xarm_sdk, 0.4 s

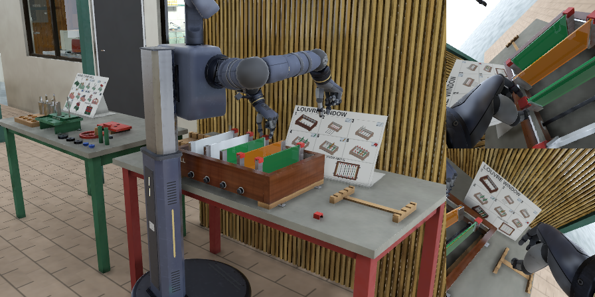R 341 -421 330, 0 0 -100, 96 30 0, 20, tips 15 22 124, 15 71 125, 7 44 74, -10 41 65, -21 39 59. L 349 -70 168, 0 2 -100, -23 97 2, 18, tips 15 -24 124, 15 -70 125, 7 -44 65, -10 -42 58, -22 -41 52. Base. Camera -855 -1612 683, 52 81 -28, 84 -54 -1
right.set_servo_cartesian([341.0, -420.6, 330.4, 179.9, 0.1, 107.2])
right.set_gripper_position(181)
right.move_thumb(15.1, 21.8, 124.4)
right.move_index(15.3, 70.9, 125.4)
right.move_middle(6.5, 43.6, 73.8)
right.move_ring(-10.2, 40.6, 65.5)
right.move_little(-21.5, 38.8, 59.5)
left.set_servo_cartesian([349.5, -70.1, 168.1, 179.0, 0.0, -166.7])
left.set_gripper_position(160)
left.move_thumb(15.0, -23.7, 124.0)
left.move_index(15.4, -69.5, 125.4)
left.move_middle(6.8, -44.0, 65.0)
left.move_ring(-10.1, -41.9, 57.7)
left.move_little(-21.6, -40.8, 52.0)
base.move(0.0, 0.0, 0.0)

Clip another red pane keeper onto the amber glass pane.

right.set_servo_cartesian([340.9, -420.6, 330.5, 179.9, 0.1, 107.2])
right.set_gripper_position(176)
right.move_thumb(15.1, 21.9, 124.4)
right.move_middle(6.5, 42.8, 73.3)
right.move_ring(-10.2, 40.6, 65.6)
right.move_little(-21.5, 39.5, 59.5)
left.set_servo_cartesian([349.6, -69.7, 178.0, 179.0, 0.0, -166.7])
left.set_gripper_position(203)
left.move_thumb(14.9, -20.2, 123.9)
left.move_index(15.4, -72.9, 125.4)
left.move_middle(5.8, -43.9, 73.2)
left.move_ring(-10.1, -41.1, 63.0)
left.move_little(-21.2, -39.5, 57.0)
